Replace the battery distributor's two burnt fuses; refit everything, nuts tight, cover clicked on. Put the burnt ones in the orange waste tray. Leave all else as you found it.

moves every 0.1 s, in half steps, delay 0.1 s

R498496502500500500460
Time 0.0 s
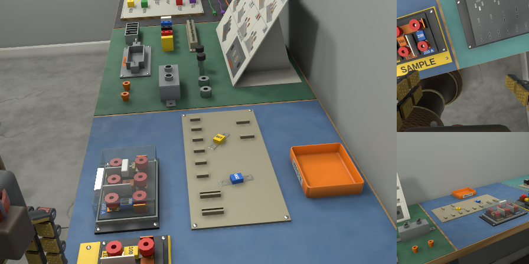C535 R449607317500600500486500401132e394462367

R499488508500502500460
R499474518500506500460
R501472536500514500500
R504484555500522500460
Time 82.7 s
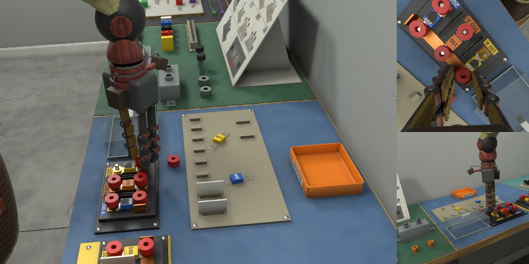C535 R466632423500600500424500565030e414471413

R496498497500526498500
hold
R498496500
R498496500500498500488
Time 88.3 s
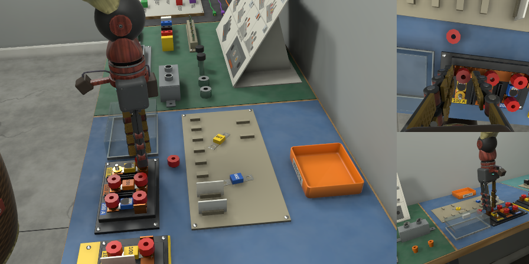C535 R466631423500600500514500401031e414471413

R498496500500616500500
R498496498500618500500
R498498498500618500500
R496498497500616500500
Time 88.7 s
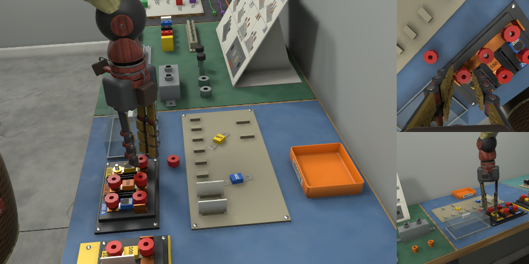C535 R466631423500600500432500426031e414471413

R496496499500616498500
R496496499500618498500
R498498500500618500500
R498498498500616500500
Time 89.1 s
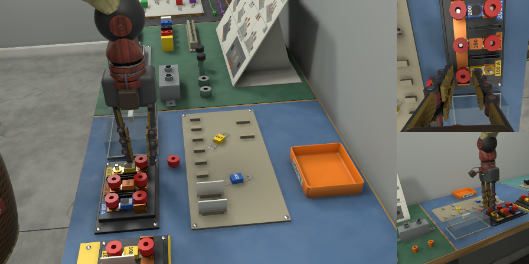C535 R466631423500600500400500506031e414471413

R498498498500616500500
R498498498500610500500
R498498500500568498500
R498496500500524498500
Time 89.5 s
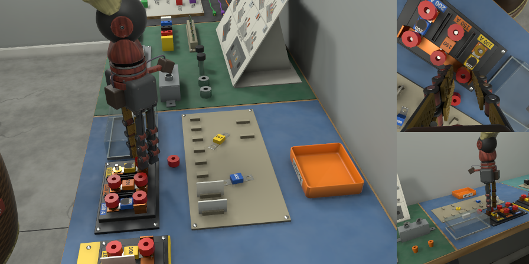C535 R466632423500600500436500576031e414472413

hold
R498496498
hold
R496498497
R496498497500500500488
hold
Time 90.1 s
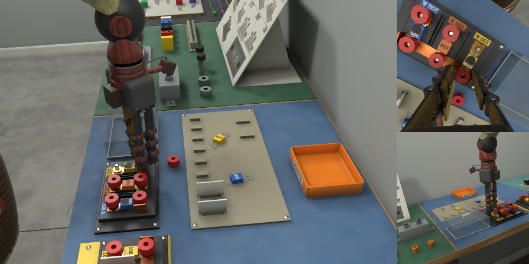C535 R466632423501600500439500579031e414471413

hold
hold
hold
hold
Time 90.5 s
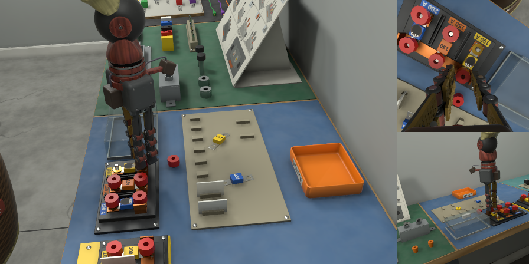C535 R466632423500600500439500579024e414471413

hold
R498498498500500500495
R498498498500492500500
R498496498500450500500
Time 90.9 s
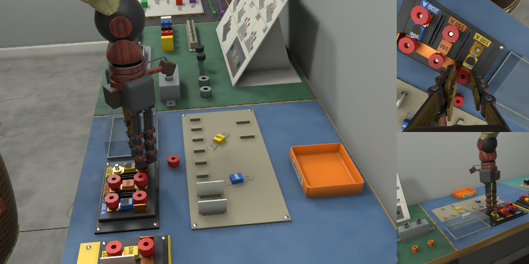C535 R466632423500600500439500579023e414472413

R498496498500406500500
R498496498500388500500
R498496498502384500500
R498496498502382500500
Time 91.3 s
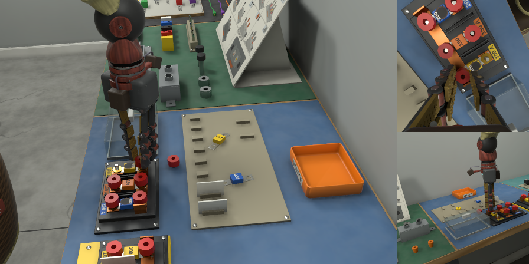C535 R466632423500600500406500533023e414471413

R498496498500382500500
R498496498500382500500
R498496498500384500500
R500496498500384500500
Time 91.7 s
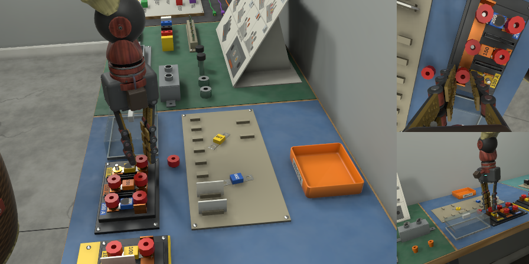C535 R466632423500600500415500447023e414471413

R500496498500382498500
R500496498500382498500
R500496500500382500500
R500496500500382500500
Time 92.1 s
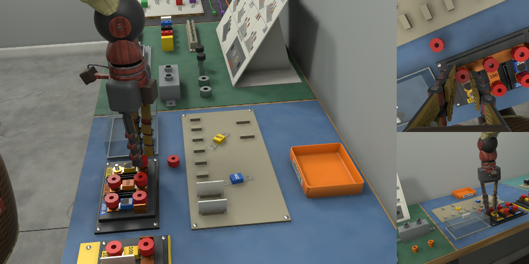C535 R466632422500600500486500401023e414472413

R500496500500382498500
R500496500502384498500
R500496500502384500500
R500496500500382500500
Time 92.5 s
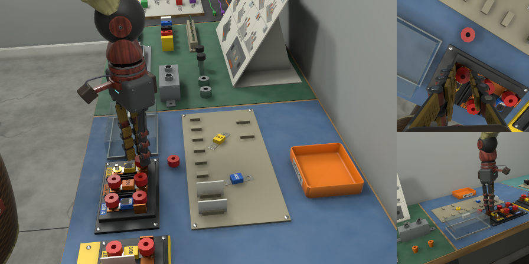C535 R466632422500600500568500426023e414471413

R500496500500382498500
R498496500502382498500
R498496500502382500500
R498496500500384500500
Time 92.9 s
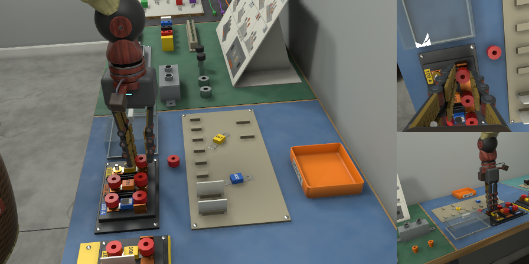C535 R466632422500600500600500506023e414471413

R498496500500384498500
R498496500500382498500
R498496500500390500510
R498496500502432500508
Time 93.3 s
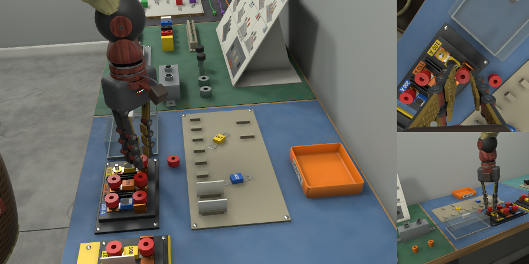C535 R466632422500600500559500581023e414471413

R498496500502476500500
hold
hold
hold
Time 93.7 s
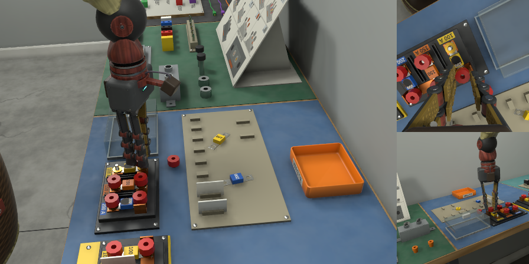C535 R466631423500600500531500595027e414471413

R496498497500508498500
R496498497500550498500
R496496497500594500500
R498496498500612500500
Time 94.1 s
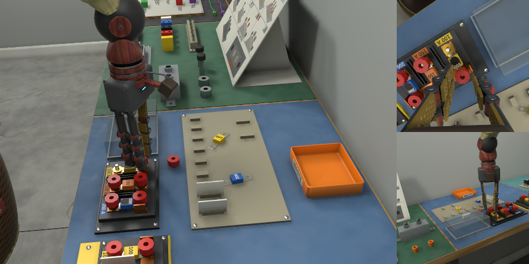C535 R466632423500600500546500589031e413471413

R498496498500616500500
R498496500500618500500
R498496500500618500500
R498496498500616500500
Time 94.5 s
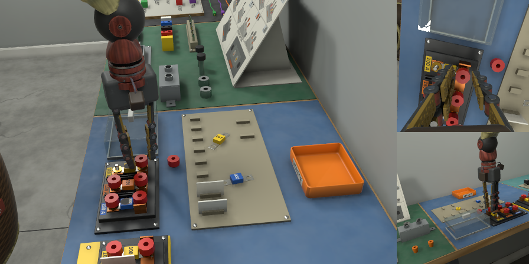C535 R466631423500600500597500522031e413471413

R498498498500616500500
R498498498500618500500
R498498500500618500500
R498496500500618500500
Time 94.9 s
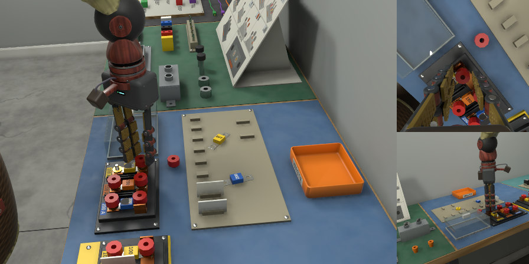C535 R466631423500600500579500439031e414471413

R498496498500616500500
R496496497500616500500
R496498497500618500500
R498498500500618500500
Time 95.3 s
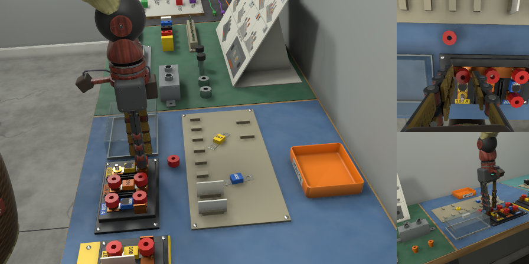C535 R466631423500600500503500400031e414471413

R498496500500618500500
R498496498500616500500
R496498497500616500500
R498498498500618500500
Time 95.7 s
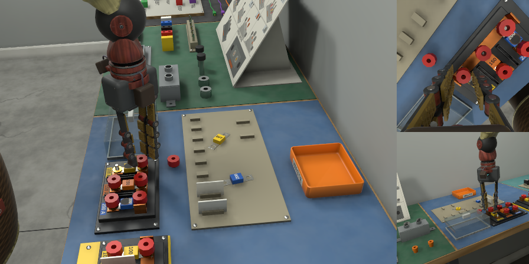C535 R466631423500600500425500434031e414471413

R498496500500618500500
R498496500500616498500
R496498497500616498500
R496498497500618500500
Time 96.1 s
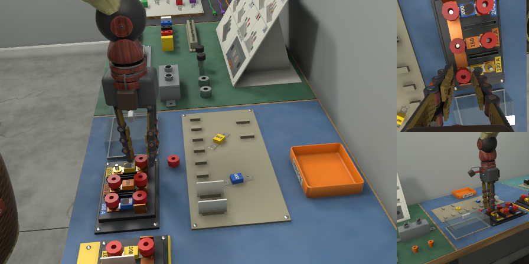C535 R466631423500600500401500516031e414471413

R498498498500610500500
R500498500500568500500
R498498500500524500500
hold
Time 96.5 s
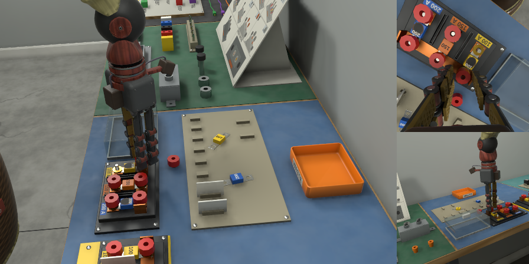C535 R466632423500600500438500578031e414472413

hold
hold
hold
R498496498500500500488
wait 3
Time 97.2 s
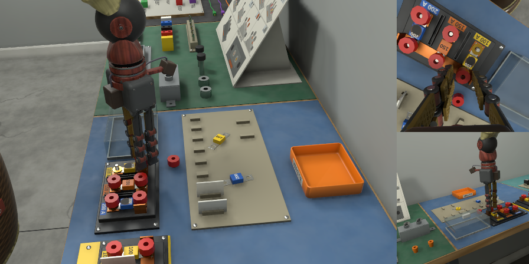C535 R466632423500600500439500579031e414472413

hold
hold
hold
hold
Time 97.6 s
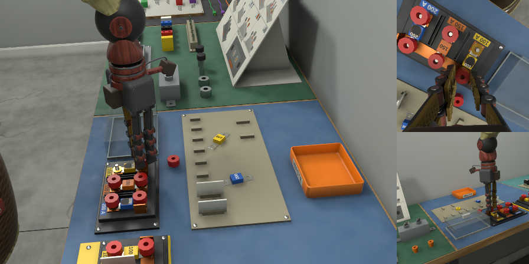C535 R466632423500600500439500579023e414472413

R498496498500474498495
R498496498500426498500
R498496498500394500500
R500496498500384500500
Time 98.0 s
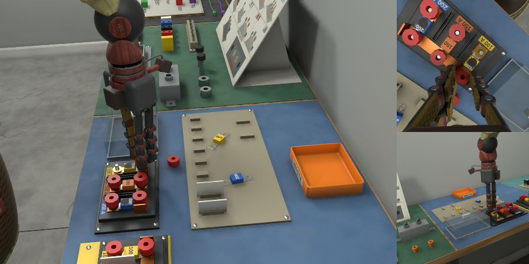C535 R466632423500600500421500561023e414471413

R500496498500382498500
R500496498500382498500
R500496498500382500500
R500496500500382500500
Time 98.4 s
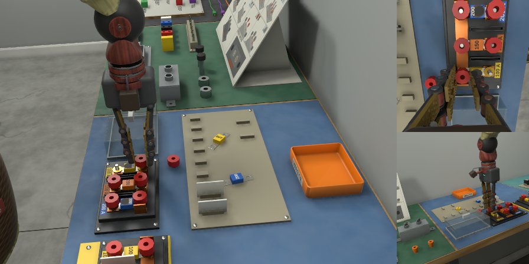C535 R466632423500600500402500479023e414472413

R500496500500382498500
R500496500500382498500
R500496500500382500500
R500496500502382500500
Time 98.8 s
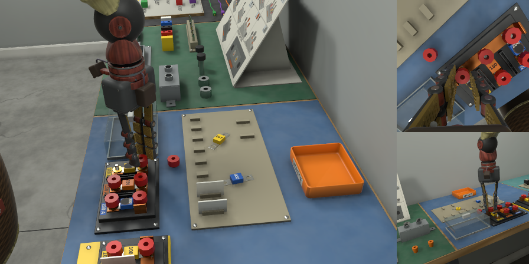C535 R466632422500600500455500411023e414471413

R500496500502382500500
R500496500500384498500
R500496500502384498500
R500496500502382500500
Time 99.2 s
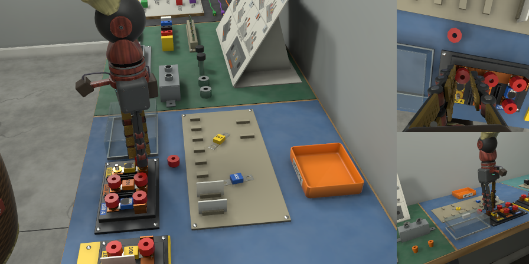C535 R466632422500600500540500408023e414471413

R500496502500382500500
R498496502500382500500
R498496502502382500500
R498496500502382500500
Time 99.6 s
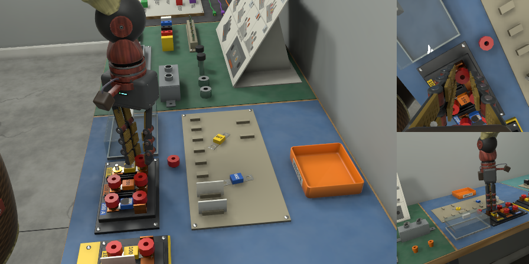C535 R466632422500600500596500473023e414472413

R498496500500382498500
R498496500500382498500
R496494499500384500500
R498494500502384500500
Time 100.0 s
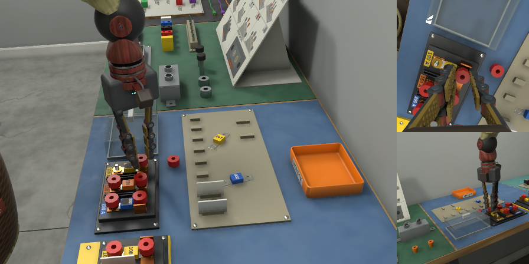C535 R466632423501600500582500558023e414471413

R498494498502408500500
R498494498500456500500
hold
hold
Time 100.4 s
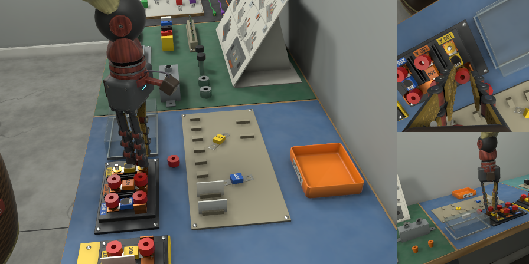C535 R466631423500600500532500595023e413471413

hold
R498480498500504500500
R500464498500512500500
R503464496500530500500
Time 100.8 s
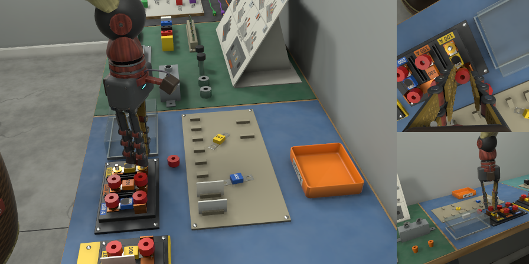C535 R466630423500600500533500594023e412470413

R507478495500550500500
R513490494500568500500
R517498492500582500500
R519502493500594500500
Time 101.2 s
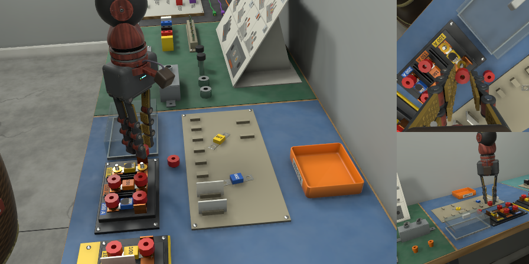C535 R468625422500600500564500577023e411468412

R517502492500600500500
R520500491500602498500
R520500491500602498500
R517502492500602500500
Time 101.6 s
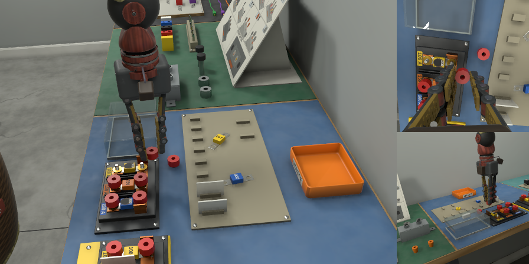C535 R473626421500600500599500515023e414470411

R519502493500602500500
R519502493500604500500
R520502491500602500500
R518500490500596498500
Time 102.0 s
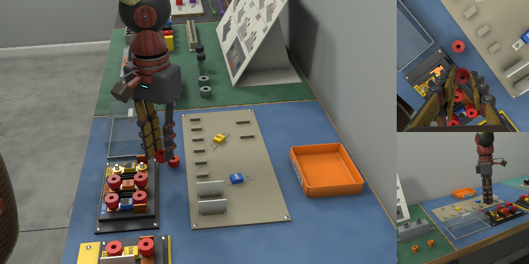C535 R477627419500600500581500441023e417472411

R515502492500588498500
R513514494500574500500
R511526496500558500500
R507536497500536500500
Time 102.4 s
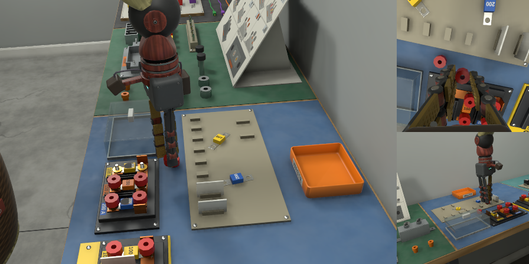C535 R481629418500600500528500404023e420474410

R500536498500516498500
R496522497
hold
R498494500500500500500
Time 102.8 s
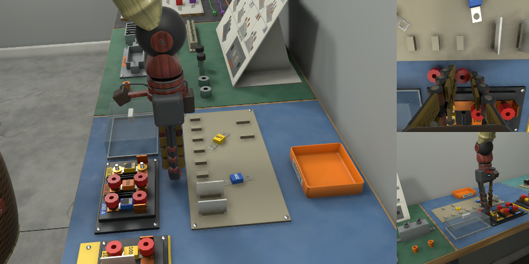C535 R483637417501600500511500401023e425479410

hold
hold
R498504498
R497508495
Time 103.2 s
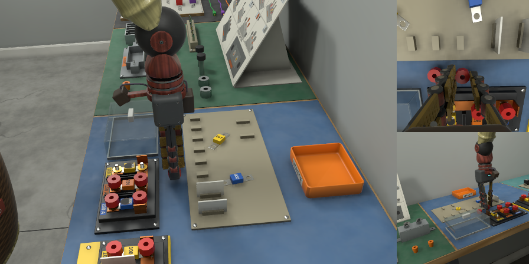C535 R483636418500600500511500401023e425479411

R497508495
R498506498500502500510
R498504500500502500508
hold
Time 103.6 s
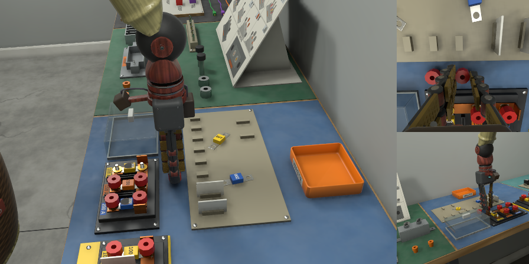C535 R483639417500600500510500401023e426481410

hold
hold
hold
hold
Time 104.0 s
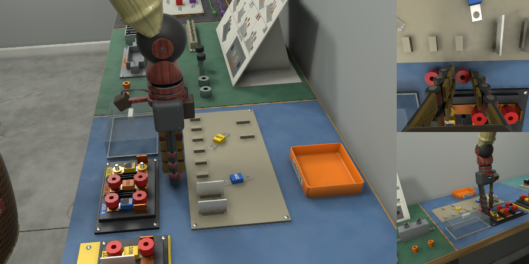C535 R483639417500600500510500401031e426481411

hold
R496496497
hold
R496496497
hold
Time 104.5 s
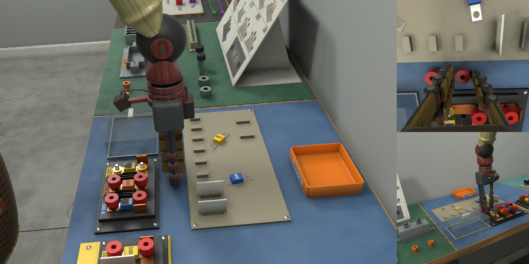C535 R482639417500600500510500401031e426481411

hold
R496474497500502500500
R495454495500508500500
R487442490500526500500
R480446485500548500500
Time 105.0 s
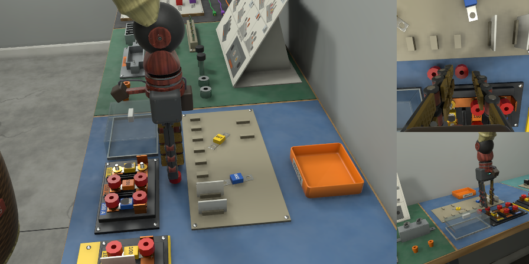C535 R482633417500600500505500400031e423477410

R475464480500568500500
R471484478500584500500
R468496473502594500500
R466496471502600500500
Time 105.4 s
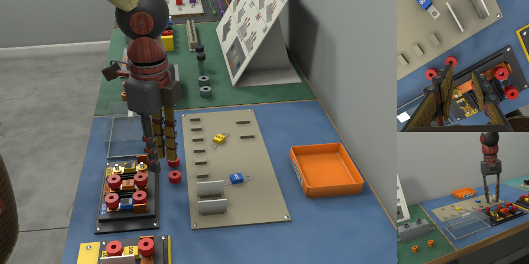C535 R476627413501600500452500412031e416472408

R462494470500604502500
R464492472500604500500
R464494472500604500500
R464496470500604502500
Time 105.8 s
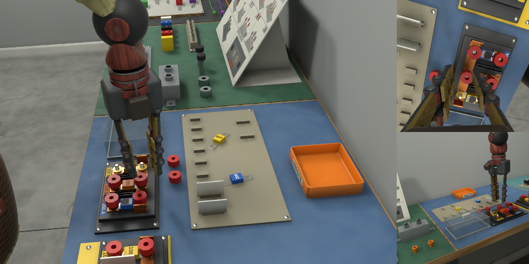C535 R469626407501600501404501471031e412469405

R464496470500604502500
R464496472500604500500
R464496472500604500500
R466494473500598500500
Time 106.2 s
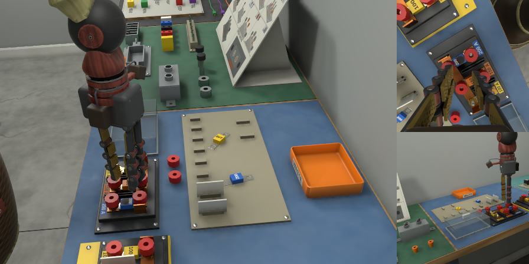C535 R461626401501600501412500548031e408467402

R471496476500584502500
R477498480500566502500
R484510487498546500500
R489520492498528500500
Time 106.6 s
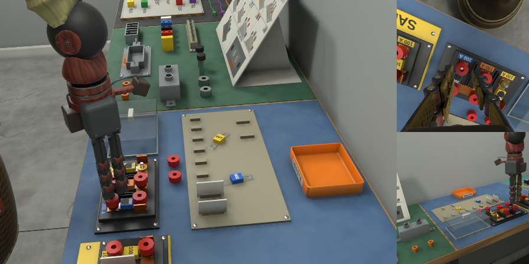C535 R456626396501600501453500588031e405465399

R494516497
R498504498500502500500
hold
hold
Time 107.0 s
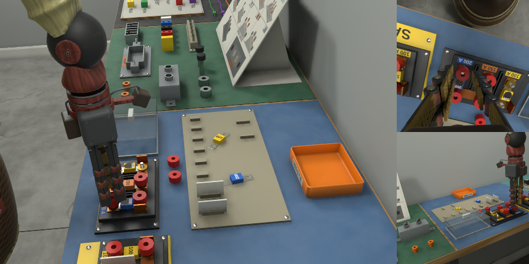C535 R455629396500600500460500592031e407467399

R496504497
R498512500
R500516500
R500514498
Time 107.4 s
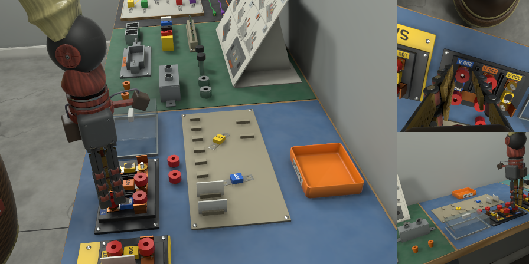C535 R455631396500600500460500592031e408468399

R496508497
hold
hold
hold
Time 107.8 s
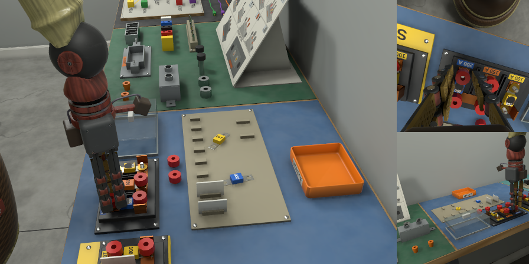C535 R455633395501600500460500592031e410469398

hold
hold
R500498500
hold
hold
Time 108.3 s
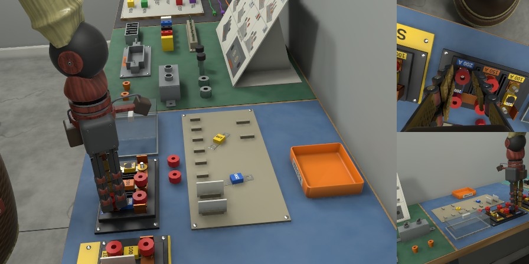C535 R455633396501600500460500592031e410469399

hold
R498496498500500500486
hold
hold
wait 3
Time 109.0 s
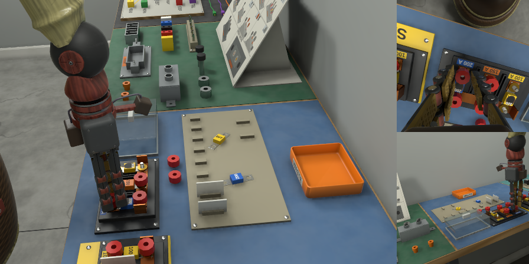C535 R455633396500600500460500592025e410469399

hold
hold
R498498500500500500492
hold
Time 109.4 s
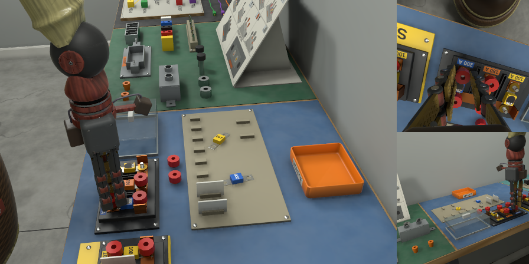C535 R455633396500600500460500592023e410469399

R498498500500474500504
R496498499500428500500
R496498499502394500500
R496498497502384500500
